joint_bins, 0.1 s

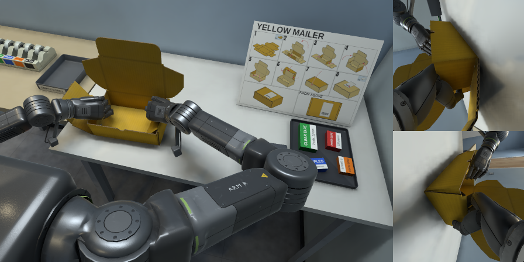R joints 75 51 -91 108 57 -22 -38, 530 -105 49, 71 7 -70, -6 100 3, 29, tips 15 31 123, 19 77 125, 3 72 125, -12 67 121, -28 68 109. L joints 31 40 -45 114 32 -39 -51, 520 107 36, 84 4 -54, -4 100 0, 0, tips 18 -38 107, 19 -51 109, 6 -45 63, -10 -43 56, -22 -42 51. Torso joints 254. Base. Camera -53 -335 712, 63 12 -77, 22 -97 3

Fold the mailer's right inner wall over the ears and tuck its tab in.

128 128 128 128 128 128 128 36 128 128 128 128 128 128 128 128 128 128 128 128 128 128 128 128 128 128 128 128 128 128 1 128 128 128 128 128 128 128 128 128 128 128 128 128 128 128 128 128 128 128
